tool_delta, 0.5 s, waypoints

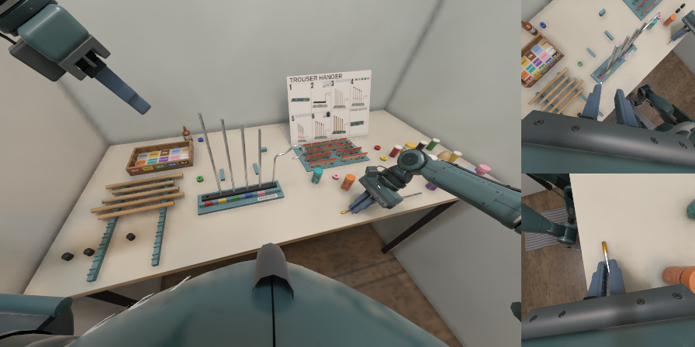R 313 493 320, -48 86 -13, -26 0 96, 7. L -206 123 286, 29 90 32, 74 0 -68, 24. Base. Head 3 46. Camera 1289, 0 72 70, 100 0 0

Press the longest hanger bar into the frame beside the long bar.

R529505474494499487493 L500500500 B500500500 E501500
